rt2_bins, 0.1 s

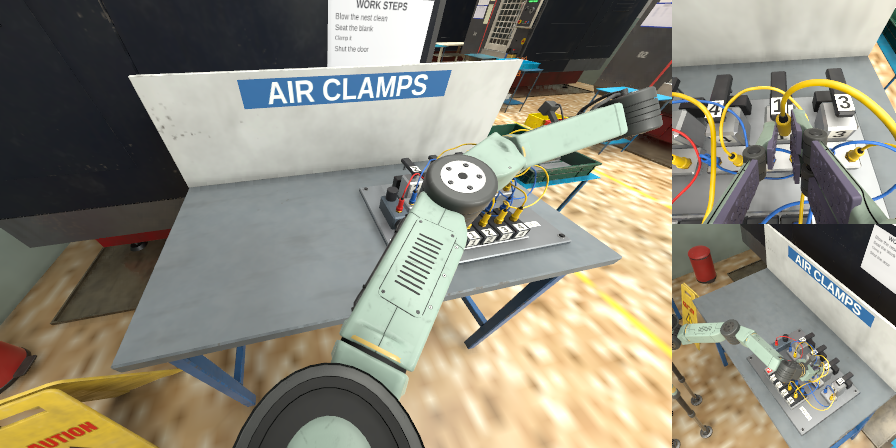R 797 -512 192, 74 11 -66, 11 -99 -5, 12. Base. Head -4 44. Camera 238 -6 491, 72 -5 -69, -7 -100 0

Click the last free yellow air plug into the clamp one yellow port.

0 133 130 124 128 125 128 255 128 128 128 128 128
